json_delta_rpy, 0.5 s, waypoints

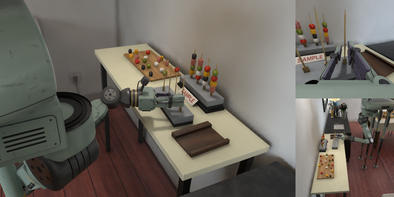R 678 236 97, 91 -42 -1, -42 -91 0, 17. Base. Camera 182 -425 598, 41 74 -53, 88 -47 4

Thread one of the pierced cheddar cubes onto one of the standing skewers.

{"arm": {"position": {"x": -29.1, "y": 13.6, "z": 32.8}, "rotation": {"roll": 3.4, "pitch": 6.6, "yaw": -0.7}}, "base": {"forward": -0.1, "left": 0.0, "turn_left": 0.0}}
